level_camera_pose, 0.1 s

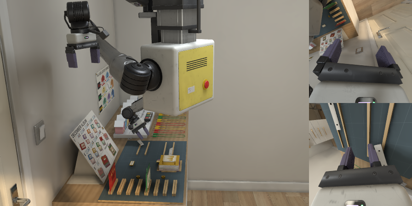R -88 768 1983, 54 82 -21, -83 55 -1, 38. L -258 184 1221, 3 100 -1, -62 1 -78, 94. Base. Camera 855, -1 27 96, 100 3 0
R478692746554582479417555499038 L435546555503600499438501422094 B500500500

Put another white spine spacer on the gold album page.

R472693755540591490409538484038
